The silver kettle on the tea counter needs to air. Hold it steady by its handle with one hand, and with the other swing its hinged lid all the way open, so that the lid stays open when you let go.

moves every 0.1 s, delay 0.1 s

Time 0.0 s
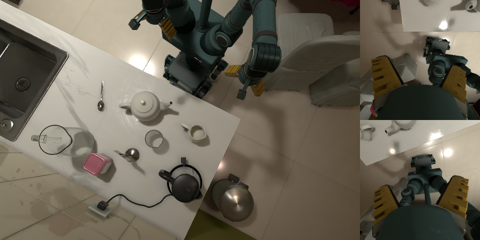C581 R480675363500600500419500559087e471668437 L557683314500600500419500559087e568664393

hold
R500498500 L500498500
R500492500e500492500 L500492500e500492500
R500484500e500483500 L500484500e500483500
R500476500e500478499 L500476500e501478499
R500473500e501479497 L500473500e502478498
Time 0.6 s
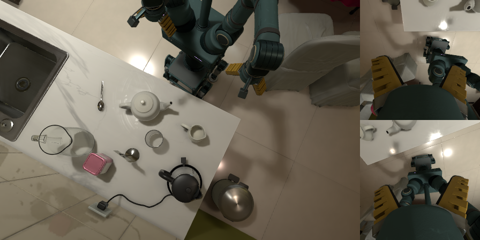C581 R480669363500600500419500559087e471662436 L557676314500600500419500559087e568658392

R500475500e501479498 L500475500e501479498
R500480500e500479500 L500479500e500479500
R500481500e500479501 L500480500e500479500
R500480500e500479500 L500480500e500479500
R500478500e500479500 L500479500e500479500
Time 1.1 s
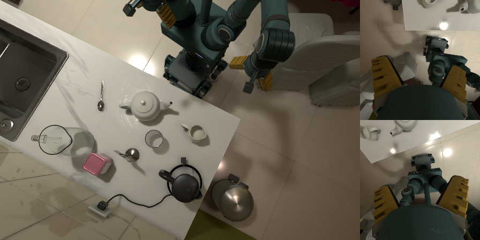C581 R480657363500600500419500559087e471651436 L557664314500600500419500559087e568647392

R500481500e499479502 L500482500e499479502
R500489500e498481504 L500489500e498481503
hold
hold
hold
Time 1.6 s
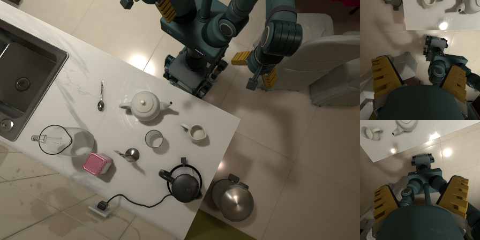C581 R480652364500600500419500559087e471644437 L557659315500600500419500559087e568640393

hold
hold
hold
L499500498499501501500
L499502494498501502500
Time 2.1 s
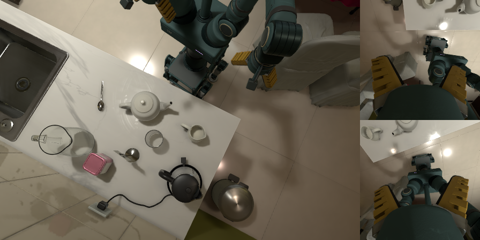C581 R480651363500600500419500559087e471644437 L557659314500600500420500559087e568640393

L498505490497502504500
L497507486495503506500
L496508481493504508500
L494510477491505509500
L492511473490505510500e516503492
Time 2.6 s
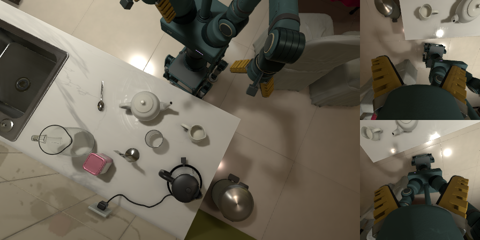C581 R480651363500600500419500559087e471644437 L555663306488599490424497564087e572641390

L488512470489506512500e519504489
L486514467489506514500e518506487
L483515465488505515500e516506486
L480516463487504515500e516507484
L476516461486503516500e515509482
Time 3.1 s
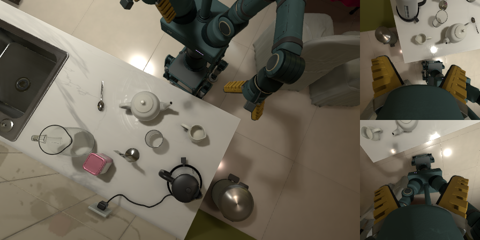C581 R480651363500600500419500559087e471644437 L547671288463589472431494572087e582644383

L474518460486502517500e514510480
L471519460486501517500e512511478
L468520461487499516500
L467521464488498515500
L467524466488496514500e504513474
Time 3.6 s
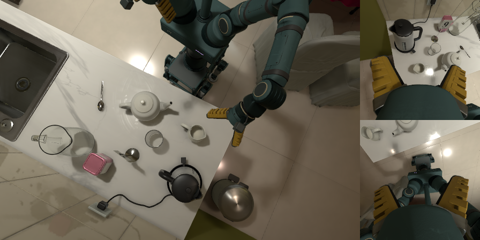C581 R480651363500600500419500559087e471644437 L532681267441566454434492575087e589650369

L466526468489495514500e500513473
L466528471490494512500e497514473
L466531475491493510500e494516472
L466532479493492508500e492516473
L467534483494491506500e489515473
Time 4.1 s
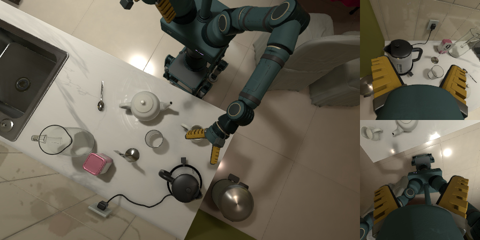C581 R480651363500600500419500559087e471644437 L514697253435545438428491569087e587658355

L469535487494491504500e487515475
L471535491494491503500e485515477
L474534494495492502500
L477533498496492500500
L479531500497492499500
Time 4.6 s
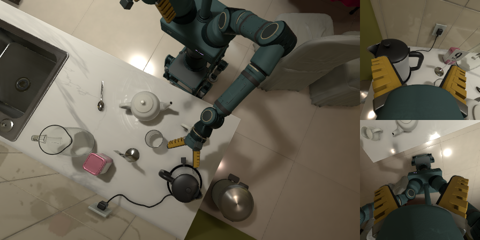C581 R480651363500600500419500559087e471644437 L499715248444536425419493558087e579666343

L481528503497493498500e483510487
L485524504497494498500e487510488
L489521504498495498500e488509490
L490517504499496498500
L493514503499497498500
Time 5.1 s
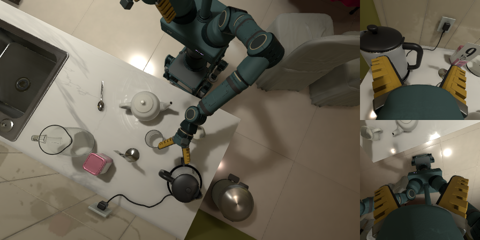C581 R480651363500600500419500559087e471644437 L492727249453534419413498549087e572671337

L494509503499498499500
L498505502
hold
L500500500
hold
hold
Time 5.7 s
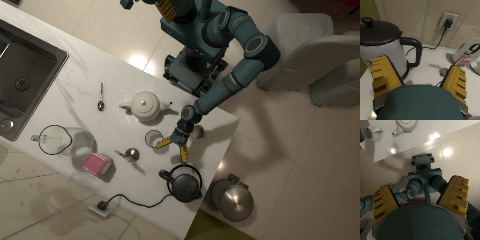C581 R480651363500600500419500559087e471644437 L490729250455534417412500548087e570672336

L499503499500500499460
L499506497500500499460
L497511495500500500460
L496515492
L494519489500499500473
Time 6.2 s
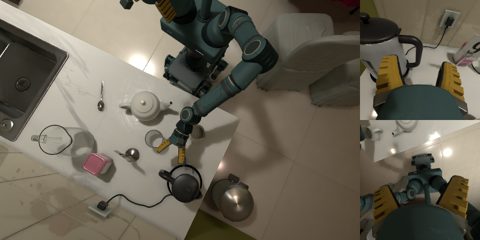C581 R480651363500600500419500559087e471644437 L489734248455534418412500548051e569675333

L493522487
L491523486
L490522484
L490521483
L490519482
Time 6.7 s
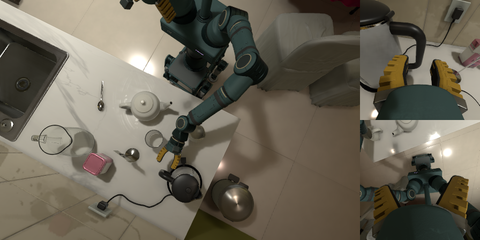C581 R480651363500600500419500559087e471644437 L484745240456535417412500547046e563686326

L489516481
L489513481
L490511483e489520492
L492508486
L494505490
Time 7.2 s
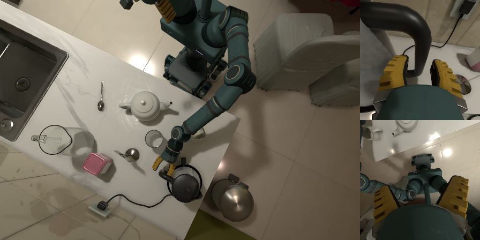C581 R480651363500600500419500559087e471644437 L479752231456535417412500547046e556696321

L496502494
hold
L500500499
L500500499500500500460
L500500499500500500460
L500500500500500500460
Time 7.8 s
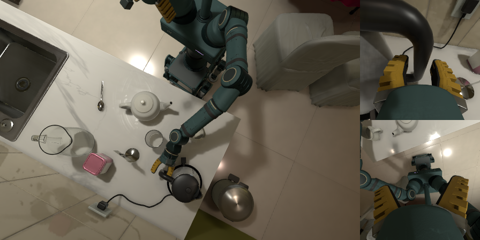C581 R480651363500600500419500559087e471644437 L478753229456535417412500547045e555698321

L501500500500500500461
hold
hold
hold
L500500501
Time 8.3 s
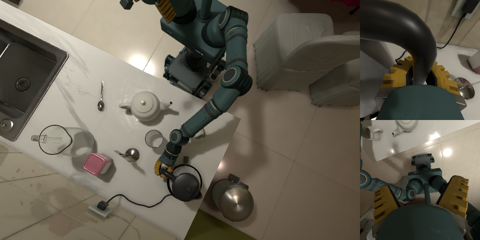C581 R480651363500600500419500559087e471644437 L478753229456535417412500547000e555698321

hold
hold
hold
hold
L499500502500502500500
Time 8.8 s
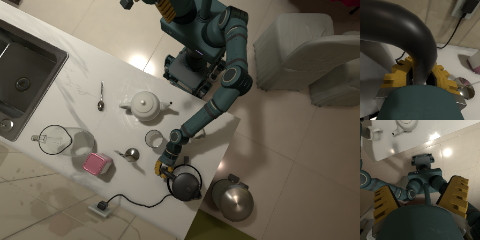C581 R480651363500600500419500559087e471644437 L478753229456535417412500547000e555698321

L497500505500503500500
L496500508500505500500
L494501510499507500500
L493501512500509500500
L492500514500509500500
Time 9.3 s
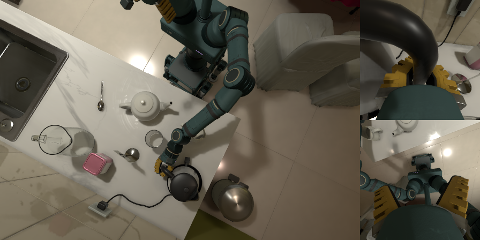C581 R480651363500600500419500559087e471644437 L477753232449534421416500554000e559699320

L493499512500507500500
L494499509500504500500
L497499505500502500500
hold
hold
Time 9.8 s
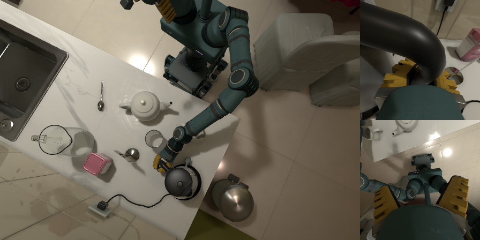C581 R480651363500600500419500559087e471644437 L475754235442534426421501562000e562699320

hold
L500500500
hold
L499500501
hold
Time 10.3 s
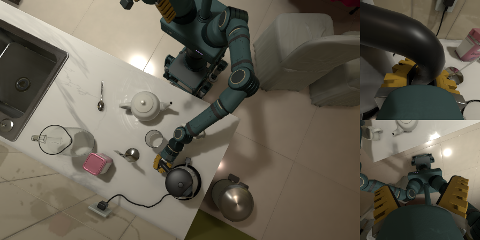C581 R480651363500600500419500559087e471644437 L476753235442534426421501562000e562699320

hold
L498500500
L498500498
L498500495
L499500493
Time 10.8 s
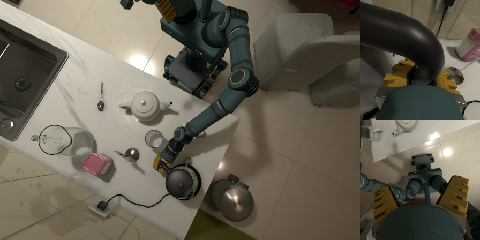C581 R480651363500600500419500559087e471644437 L476753234442534426421501562000e561700320

L500500494
L501500494
L501501496
L501501498
hold
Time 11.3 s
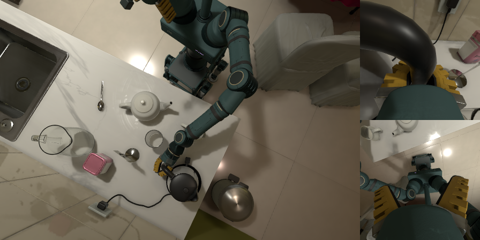C581 R480651363500600500419500559087e471644437 L476753231442535426421500562000e561701319

hold
hold
hold
L500500500500500500538
hold
